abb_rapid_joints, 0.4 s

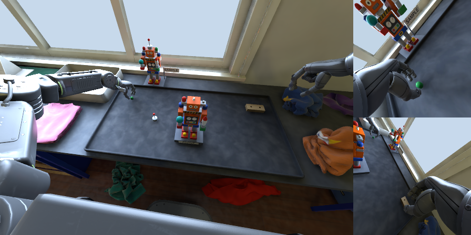R joints 121 77 -105 107 100 -64 1, 499 -324 281, 0 0 -100, 87 49 0, 20, tips 12 23 104, 20 55 105, 6 55 105, -8 34 55, -18 33 50. L joints 90 48 -119 64 105 -26 -2, 651 350 35, 0 0 -100, -97 25 0, 27, tips 13 -19 104, 20 -60 106, 5 -59 105, -8 -34 56, -18 -33 50. Torso joints 612. Base. Camera 128 10 555, 61 9 -79, 14 -99 0
T_ROB_R: MoveAbsJ [120.5,76.7,-105.5,107.2,99.9,-64.4,1.2], vmax, fine, tool0;
T_ROB_R: g_MoveTo 19.9;
T_ROB_R: Set_thumb [12.3,22.7,104.4];
T_ROB_R: Set_index [19.8,55.1,105.3];
T_ROB_R: Set_middle [5.7,55.4,104.9];
T_ROB_R: Set_ring [-8.4,34.1,55.3];
T_ROB_R: Set_little [-17.7,33.1,49.9];
T_ROB_L: MoveAbsJ [89.5,48.0,-118.9,64.5,105.0,-26.4,-2.4], vmax, fine, tool0;
T_ROB_L: g_MoveTo 27.5;
T_ROB_L: Set_thumb [12.7,-19.3,104.3];
T_ROB_L: Set_index [20.3,-59.6,105.7];
T_ROB_L: Set_middle [5.2,-59.3,105.2];
T_ROB_L: Set_ring [-8.3,-33.6,56.0];
T_ROB_L: Set_little [-18.0,-32.9,50.5];
Set_torso [611.7];
Set_base [0.0,0.0,0.0];

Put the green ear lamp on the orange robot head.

T_ROB_R: g_MoveTo 20.1;
T_ROB_R: Set_thumb [12.3,22.2,104.4];
T_ROB_R: Set_index [19.8,55.0,105.3];
T_ROB_R: Set_little [-17.4,33.1,50.1];
T_ROB_L: MoveAbsJ [86.5,47.1,-117.8,62.4,105.8,-24.9,-4.1], vmax, fine, tool0;
T_ROB_L: g_MoveTo 23.8;
T_ROB_L: Set_thumb [12.7,-22.3,104.3];
T_ROB_L: Set_index [20.3,-55.6,105.7];
T_ROB_L: Set_middle [5.2,-56.2,105.2];
T_ROB_L: Set_ring [-8.3,-33.7,55.4];
T_ROB_L: Set_little [-17.7,-32.9,49.9];
Set_base [-0.1,0.0,0.0];
